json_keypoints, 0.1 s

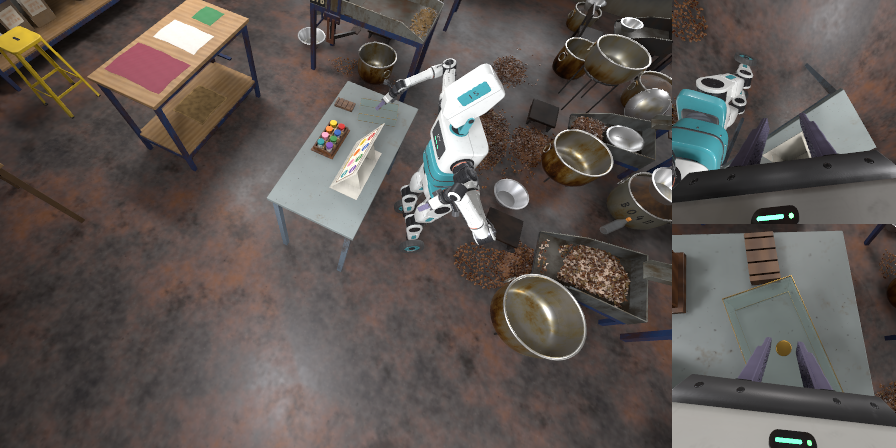R 345 -570 92, 31 -28 -91, -66 -75 0, 46. L 262 376 356, 15 -26 -95, 87 50 0, 57. Base. Camera 820 1051 1615, -8 -42 -91, -100 4 7
{"right": {"points": [308.1, -537.1, 201.0, 367.5, -545.5, 91.9, 323.4, -595.1, 91.8]}, "left": {"points": [245.1, 406.8, 470.7, 295.9, 394.8, 356.0, 229.1, 356.5, 356.3]}, "base": [0.0, 0.0, 0.000]}

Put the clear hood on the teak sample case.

{"right": {"points": [308.0, -537.2, 201.0, 354.2, -560.5, 92.0, 336.7, -580.2, 91.9]}, "left": {"points": [244.9, 406.8, 470.7, 295.9, 394.8, 356.1, 229.1, 356.4, 356.2]}}
